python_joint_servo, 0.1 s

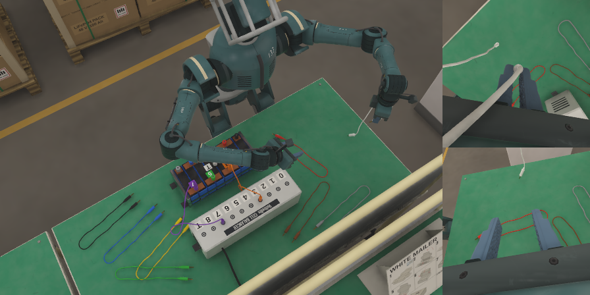R joints 102 47 -99 98 -36 54 -61, 461 -56 267, -7 81 -58, 100 9 0, 44. L joints 103 40 -80 76 -85 110 -103, 529 260 297, 0 1 -100, 64 -77 0, 10. Torso joints 369. Base. Camera 948 -601 1617, -42 21 -88, 52 85 -4
right.servo_j([1.787, 0.828, -1.726, 1.718, -0.630, 0.942, -1.068])
right.gripper.move(0.044)
left.servo_j([1.791, 0.701, -1.397, 1.323, -1.483, 1.920, -1.795])
left.gripper.move(0.010)
torso.move(0.369)
base.move(0.000, 0.000, 0.000)

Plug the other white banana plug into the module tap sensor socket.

left.gripper.move(0.000)
